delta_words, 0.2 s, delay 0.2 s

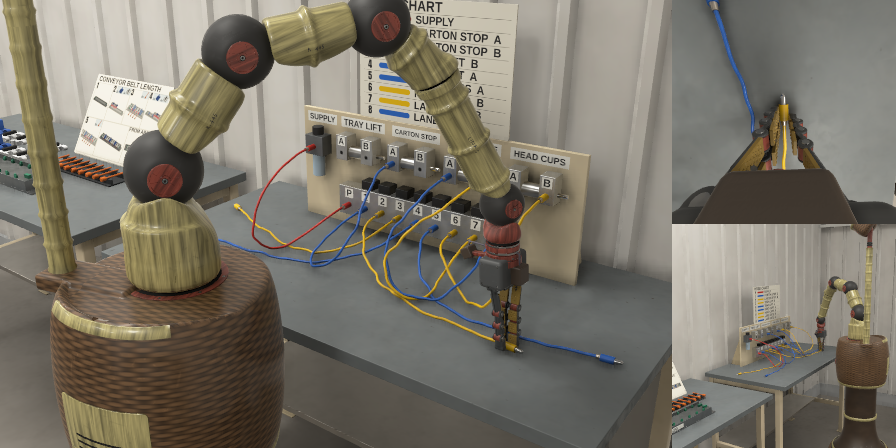R 314 784 1292, 7 100 -6, -70 0 -72, 14. Base. Camera 805, -1 38 92, 100 2 0

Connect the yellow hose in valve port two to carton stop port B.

R left 4 up 20 away 1 tipaway 0 close 13 B500500500
